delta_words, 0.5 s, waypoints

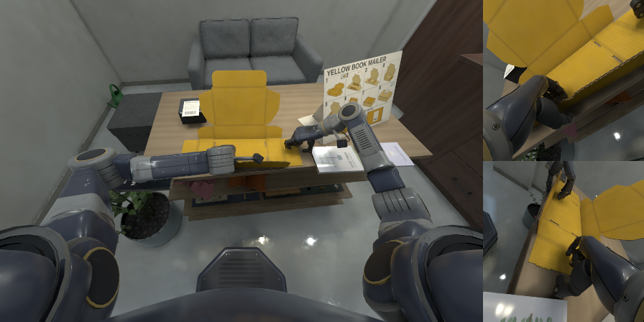R 237 545 442, -8 100 1, -98 -8 19, 29, tips 16 16 107, 16 78 108, 6 44 74, -10 40 66, -21 39 59. L -41 536 361, 1 100 4, 3 4 -100, 32, tips 15 -23 124, 21 -71 126, 4 -70 125, -13 -71 122, -28 -72 109. Base. Head 0 54. Camera 553, 0 81 58, 100 0 0

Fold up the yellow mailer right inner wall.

R left 13 down 12 tipaway 0 open 1t499499501i500500500m500500500r500500500l500500500 L left 2 down 12 near 6 tipnear 2 close 3t500499500i500505499m500501501r500500500l500500500 B501500500
